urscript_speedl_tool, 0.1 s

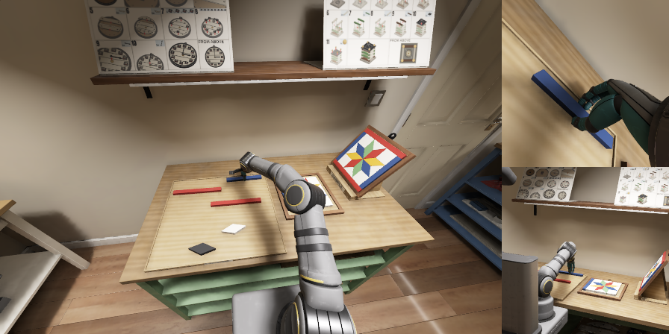R -35 618 659, 0 100 0, -13 0 99, 23, tips 13 21 104, 20 57 105, 5 58 105. Base. Camera 646, 0 64 77, 100 0 0

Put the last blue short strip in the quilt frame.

speedl(in_tool([0.000, 0.000, 0.000, 0.00, 0.00, 0.00]), a=5)
rq_move(201)
set_thumb([0.001, 0.016, 0.000])
set_index([0.000, 0.000, 0.000])
set_middle([0.000, -0.014, 0.000])
set_base([0.000, 0.000, 0.00])
